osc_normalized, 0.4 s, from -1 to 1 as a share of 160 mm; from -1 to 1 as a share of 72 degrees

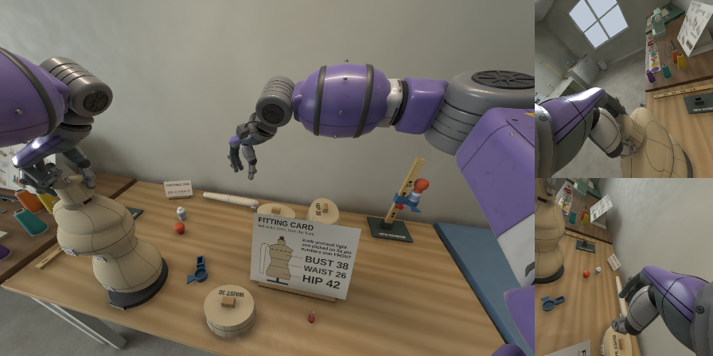R 573 -142 363, 0 0 -100, 94 34 0, 40, tips 15 20 124, 24 74 125, 6 75 125, -10 40 66. L 611 233 394, 2 2 -100, -9 -100 -2, 46, tips 15 -17 125, 24 -77 125, 6 -78 125, -10 -43 55. Base. Camera 144 -33 646, 76 -31 -57, -38 -93 0

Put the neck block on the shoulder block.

[0.000, 0.000, 0.000, 0.000, 0.000, 0.000, 0.18, 0.000, 0.000, 0.000, 0.000, 0.000, 0.000, 0.000, 0.000, 0.000, 0.000, 0.000, 0.000, -0.001, -0.001, -0.063, 0.000, 0.000, 0.000, 0.36, 0.000, 0.000, 0.000, 0.000, 0.000, 0.000, 0.000, 0.000, 0.000, 0.000, 0.000, 0.000, 0.000, 0.000, 0.000]
